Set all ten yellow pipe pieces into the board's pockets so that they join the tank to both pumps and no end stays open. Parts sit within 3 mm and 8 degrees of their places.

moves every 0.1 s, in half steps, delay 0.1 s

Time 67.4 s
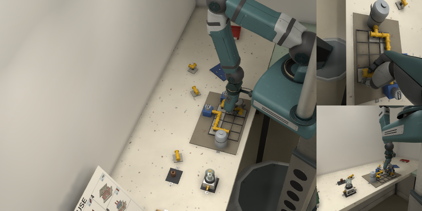C551 R557877540555580525428560466006t515532624i515561625m507544565e532732549

hold
Rt500503499i500497499
Rt501500500i500499500
Rt500498500i500502500
Rt500497500i500503500
hold
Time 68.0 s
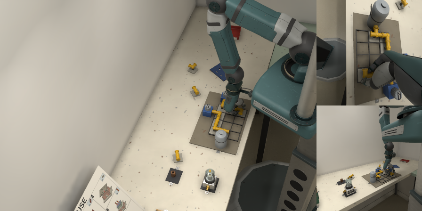C551 R557877540555580525428560466008t515530625i515563626m507544565e532732549

hold
R495496497m500500502
R486488493m500498504
R478472494500498500500m500498505
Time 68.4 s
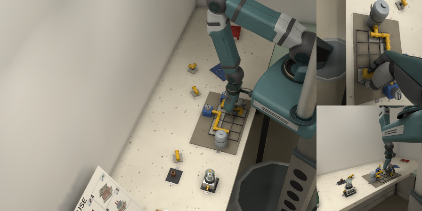C551 R557877540555580525428560466011t515528624i515565625m507544566e531730547

R474450497500496500500m500498504
R458442505500490500500m499500502
R428450516500482500500m499500502
R404468534500476500500m500500502
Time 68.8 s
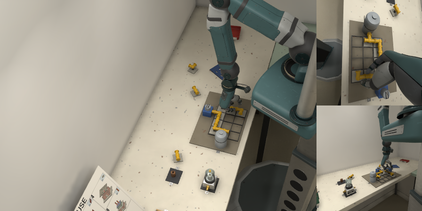C551 R548867540553580529430560462010t515528624i515565626m506542570e535718541

R400488558500472500500m500500502
R405500578500472500500m500501502
R412506588500472500500
R412510586500472500500
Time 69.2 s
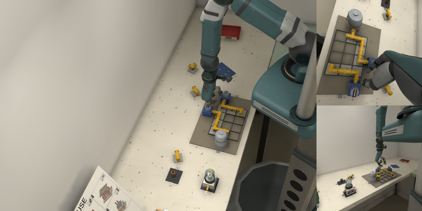C551 R527864554546580538439560449010t515528624i515565626m506542573e535720544

R410512580500474500500m500501501
R421512567501476502500m500501501
R441512549501482502500
R463512533501490502500
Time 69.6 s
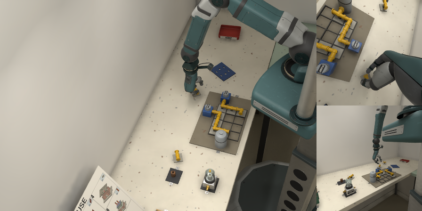C551 R509867570539580546449560438011t515528624i515565626m506543574e533728549

R481512520501496502500
R491510511500498500500
R497504505500498500500
hold
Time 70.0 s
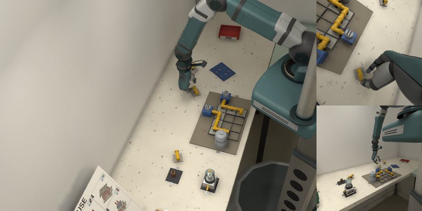C551 R505869574537580547452560437011t515528624i515565626m506543574e533731550

hold
hold
R506518498
R512536497
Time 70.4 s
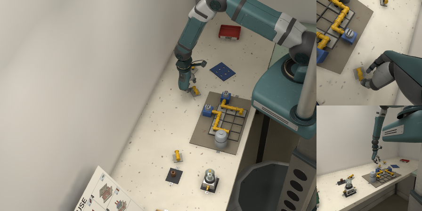C551 R505869574537580548452560437011t515528624i515565626m506543574e532732550

R512542499
R509534504
R508524506
R506514507
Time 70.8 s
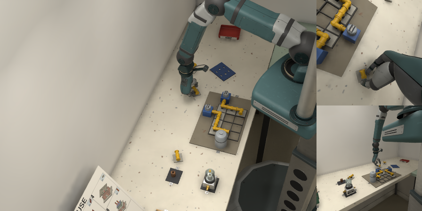C551 R508877574537580548452560437011t515528624i515565626m506543574e531738552

R503508503
hold
R500500500
hold
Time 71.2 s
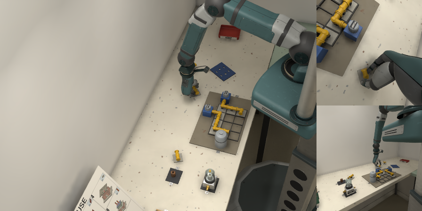C551 R508879575537580548452560437011t515528624i515565626m506543574e531739552

Rt500505500i500495500
hold
Rt500505500i500494500
Rt500501500i500498500
Rt500505498i501495498m500500499
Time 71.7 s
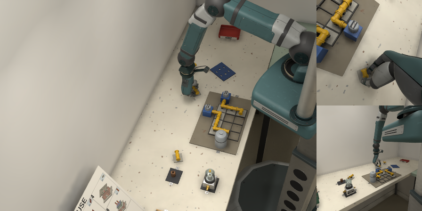C551 R508879575537580548452560437006t515531625i515561626m506544574e531739552

Rt500507498i501493498m500500497
R502496499
R507478496500502500500t501508498i501493498m500500497
R515460488500506500500m500500497
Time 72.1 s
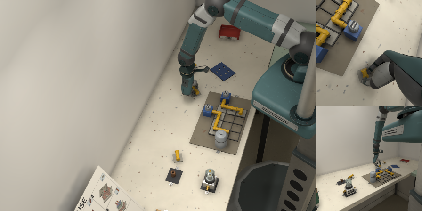C551 R509878575537580548452560437005t515532624i515560626m506544572e532737552

R535454468500516500500m500500497
R553456450500528500500
R564466437500536500500t501507498m500500497
R566478430500540500500
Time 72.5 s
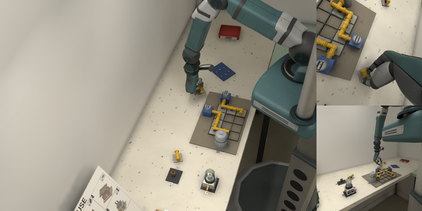C551 R517868566543580542442560445005t515532624i516560626m507544568e535725548

R565486428499542498500
R565488426499544498500m500501498
R567492426500542500500
R573494426500538500500
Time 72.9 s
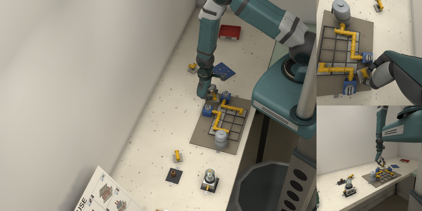C551 R532865550554580526428560465005t515532624i516560626m507545566e536719543

R576498430499532498500
R575502434499526498500
R562506448500518500500
R544506465500510500500
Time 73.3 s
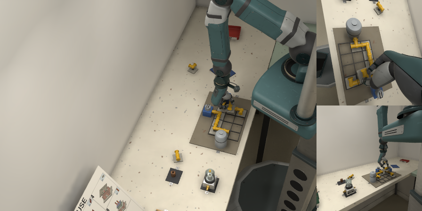C551 R548865535559580514422560482005t515532624i516560626m507545565e534718538

R528506480499506498500
R516506489
R507504496
hold
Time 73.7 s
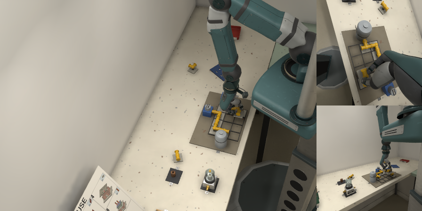C551 R553867531559580511422560485005t515532624i516560626m507545565e532720537

hold
R499510496
R498520494
R498526494500502500500
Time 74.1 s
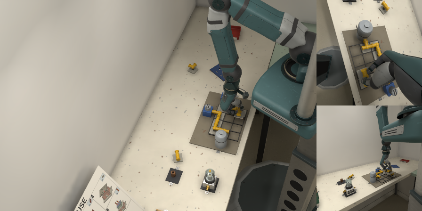C551 R553868530559580511422561485005t515532624i516560626m507545565e531723537

R499530496
R500526500501500502500
R501518504
R501514504
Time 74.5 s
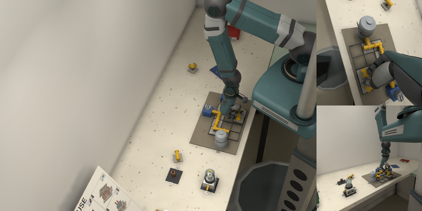C551 R553874530559580511422560485005t515532624i516560626m507545565e528728538

R501512502
R500510500
R502508499
R502506499
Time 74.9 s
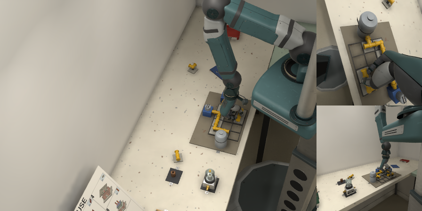C551 R553876530559580511421560485005t515532624i516560626m507545565e527731538

R500506500
hold
hold
hold
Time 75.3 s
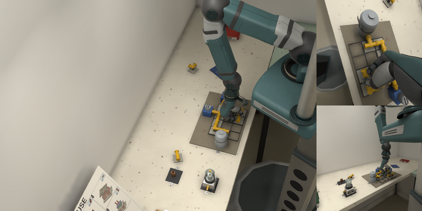C551 R553877530559580511421560485005t515532624i516560626m507545565e527732538

Rt501504499i501496499
Rt500501500i500499500
Rt500498500i500502500
Rt500496500i500504500
Ri500503500
Rt500499500i499503500m500500501
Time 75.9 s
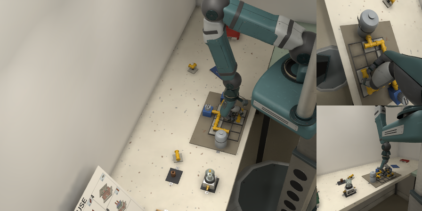C551 R553877530559580511421560485010t515529624i516563626m507545565e527732538

Rm500500502
Rm500497505
R498496501m500498505
R492488500m500500502
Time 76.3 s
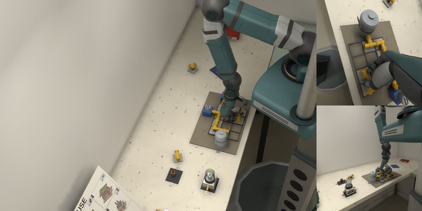C551 R553877530559580511421560485010t515529624i515566626m507543569e527731538

R478478494500502500500m500500502
R460466482500508500500m500500502
R439464467500516500500m500499503
R413470453500522500500m499500502
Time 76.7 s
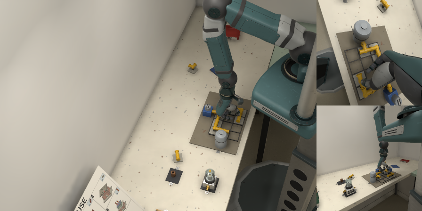C551 R545871526559580508421560490010t515529624i515566626m507543572e528724531

R397478443500526500500m499501502
R392482438500528500500
R390484439500528500500
R391486441500528500500
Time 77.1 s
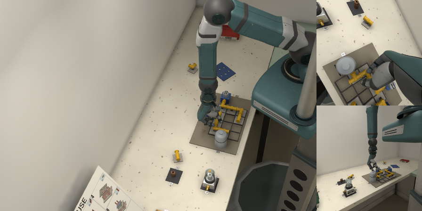C551 R522867513560580496420560506010t515529624i515566626m506543574e528720516

R393488440500528500500m500500501
R392492438500528500500
R392498438501528502500
R397506441501528502500
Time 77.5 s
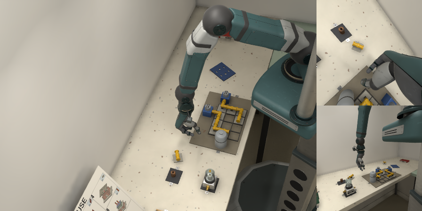C551 R499865499558580483424561522010t515529624i515566626m506543574e526724507

R410512450501524502500
R436516462500518500500
R460516474501510502500
R477512485501506502500
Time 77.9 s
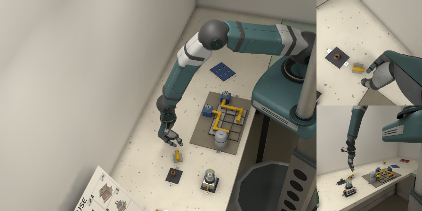C551 R484868490556579476427561532010t515529624i515566626m506543574e522733502

R490508492
hold
hold
hold
R500518494
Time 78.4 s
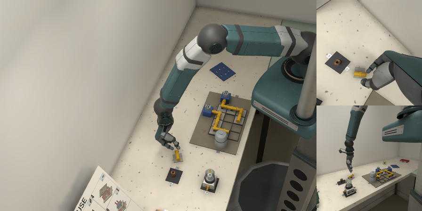C551 R482869489555580475428560533010t515529624i515566626m506543574e522734501

R499536488
R503542489
R506536492
R510524497
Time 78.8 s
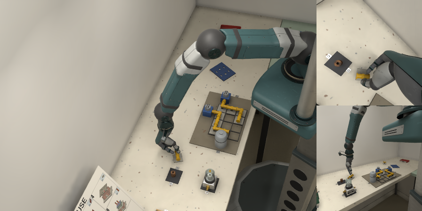C551 R482876487555580475428561533010t515529624i515566626m506543574e520741500

R508514498
R504506499
hold
hold
